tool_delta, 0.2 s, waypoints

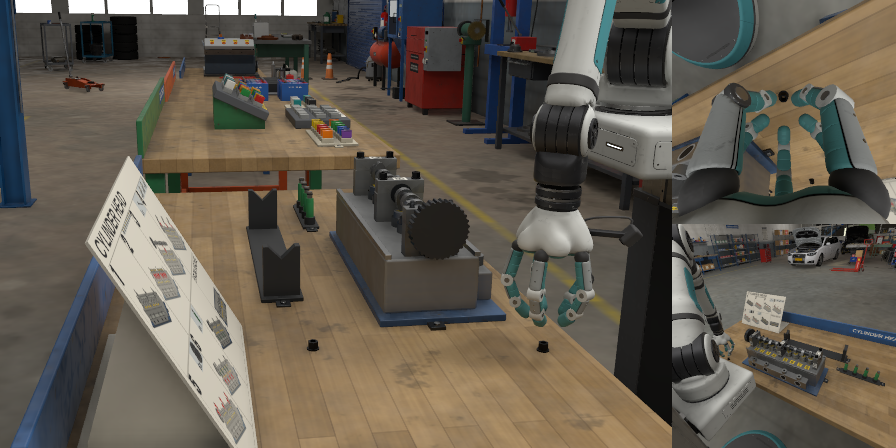R 300 404 1041, -1 100 0, -94 -1 -35, 40, tips 0 -28 147, 26 -8 146, 17 22 146, -16 23 146, -26 -9 146. Base. Camera 466, 0 26 96, 100 -1 0

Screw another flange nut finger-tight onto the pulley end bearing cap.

R500500501500500500499t500500500i500500500m500500500r500500500l500500500 B500500500
